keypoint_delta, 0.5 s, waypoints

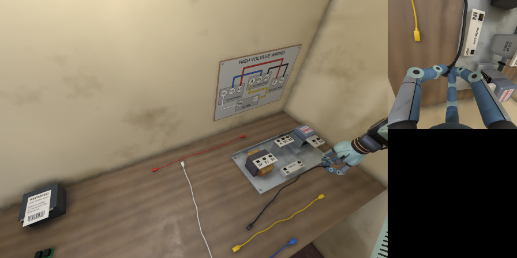R 561 634 441, -17 97 20, -2 -20 98, 4, tips 0 -20 145, 4 2 146, -5 2 147. Base. Head 3 44. Camera 744, 0 70 72, 100 0 0

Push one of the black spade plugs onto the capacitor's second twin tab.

R489482522417476525482445603t500535475i459476447m544476444 E500501
